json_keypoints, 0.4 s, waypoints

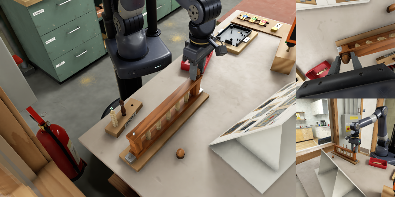R 506 105 1040, -1 0 -100, 48 -88 0, 34. Camera 1033 -223 1561, -67 19 -72, 34 94 -7
{"arm": {"points": [506.9, 105.0, 1159.8, 493.0, 128.5, 1039.9, 518.8, 81.0, 1039.8]}}

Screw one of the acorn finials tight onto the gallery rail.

{"arm": {"points": [506.8, 105.4, 1160.4, 487.5, 124.0, 1040.4, 524.1, 85.5, 1040.3]}}
